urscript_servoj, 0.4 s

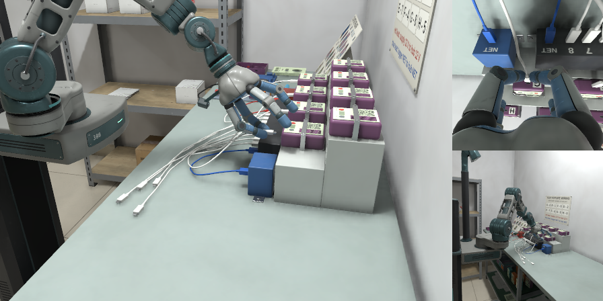R joints 65 -106 27 110 28 12 -18, 593 52 922, 63 -5 -77, 56 73 40, 82, tips 0 -18 157, 16 0 156, 0 83 158, -87 0 158. Torso joints 572. Base. Camera 743 -795 1276, -26 86 -44, 96 28 -1
servoj([1.1364, -1.8570, 0.4651, 1.9168, 0.4842, 0.2163, -0.3149])
rq_move(125)
set_thumb([0.000, -0.018, 0.157])
set_index([0.016, 0.000, 0.156])
set_middle([0.000, 0.083, 0.158])
set_ring([-0.087, 0.000, 0.158])
set_torso([0.572])
set_base([0.000, 0.000, 0.0000])

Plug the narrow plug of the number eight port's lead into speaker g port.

servoj([1.1214, -1.8329, 0.4782, 1.8940, 0.4827, 0.2249, -0.3295])
rq_move(149)
set_thumb([0.000, 0.004, 0.145])
set_index([-0.018, 0.000, 0.131])
set_ring([-0.086, 0.000, 0.158])
